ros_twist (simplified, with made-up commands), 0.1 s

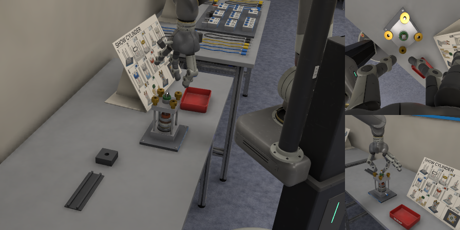R 388 222 227, 0 0 -100, 100 -1 0, 30, tips 0 -28 176, 30 125 157, 0 26 178, -30 124 157. Base. Camera -653 909 824, 72 -46 -51, -51 -86 6

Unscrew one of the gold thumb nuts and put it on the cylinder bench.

twist: {linear: {x: 0.003, y: 0.070, z: -0.020}, angular: {x: 0.00, y: 0.00, z: 0.00}}
gripper: {position: 0.031}
thumb: {thumb_x: 0.000, thumb_y: 0.000, thumb_z: 0.000}
index: {index_x: 0.000, index_y: 0.000, index_z: 0.000}
middle: {middle_x: 0.000, middle_y: 0.000, middle_z: 0.000}
ring: {ring_x: 0.000, ring_y: 0.000, ring_z: 0.000}
cmd_vel: {linear: {x: 0.000, y: 0.000}, angular: {z: 0.00}}
